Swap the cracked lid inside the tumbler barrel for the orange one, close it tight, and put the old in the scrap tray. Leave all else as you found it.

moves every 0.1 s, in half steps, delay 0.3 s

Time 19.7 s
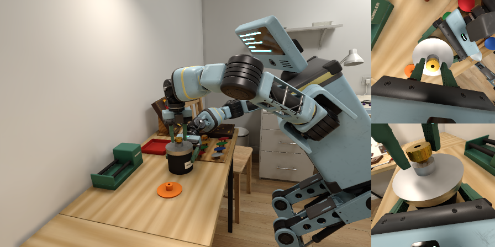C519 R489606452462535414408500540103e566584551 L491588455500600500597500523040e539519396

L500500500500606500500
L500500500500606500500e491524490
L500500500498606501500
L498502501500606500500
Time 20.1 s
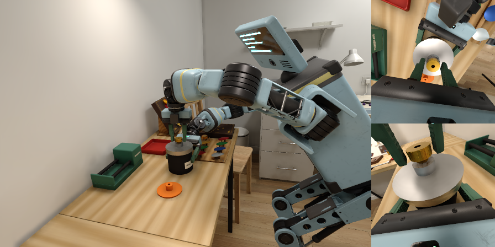C519 R489606452462535414408500540103e566584552 L491588455500600500595500469040e537524394

L500500500499608498500
L499500498500606500500
L500500500500606500500
L500502500498608501500e491520498
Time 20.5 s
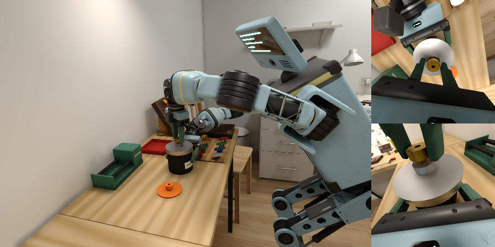C519 R489606452462535414408500540103e566584551 L491587455500600500543500410040e535528392

L499500502498608501500
L500500500499606498500
L500500500500606500500
L500502500500606500500
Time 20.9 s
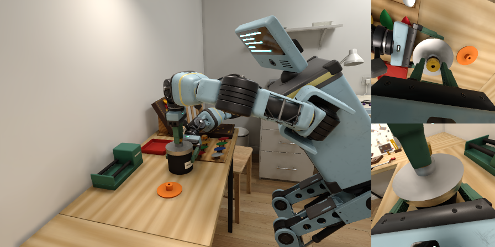C519 R489606452462535414408500540103e566584551 L491588455500600500464500407040e534531391

L500500500500606500500e495516497
L498500501500606500500
L498500501500606500500
L500500500498606501500
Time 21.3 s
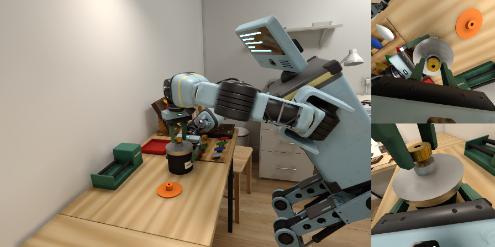C519 R489606452462535414408500540103e566584551 L491588455500600500407500462040e534533390

L500502500498606501500e496512499
L500502500500608500500
L498500501500608500500
L500500500500606500500
